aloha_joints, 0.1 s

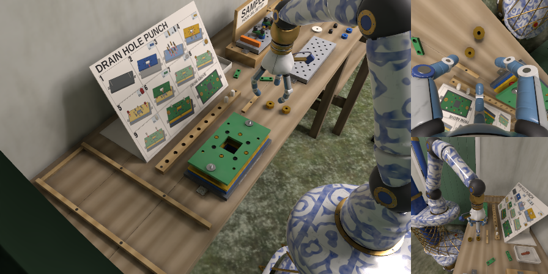R joints 16 24 -17 101 8 56 -136, 450 -225 77, 0 1 -100, -16 99 1, 72, tips 0 -51 147, 35 20 147, -35 20 147. Torso joints 439. Base. Camera 166 562 768, 37 -56 -75, -82 -57 2
[0.285, 0.415, -0.303, 1.771, 0.148, 0.985, -2.374, 0.51, 0.000, -0.051, 0.147, 0.035, 0.020, 0.147, -0.035, 0.020, 0.147, 0.439, 0.000, 0.000, 0.000]

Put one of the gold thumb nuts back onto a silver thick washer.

[0.326, 0.468, -0.295, 1.743, 0.159, 0.950, -2.428, 0.43, 0.000, -0.040, 0.147, 0.030, 0.018, 0.147, -0.031, 0.017, 0.147, 0.439, 0.000, 0.000, 0.000]
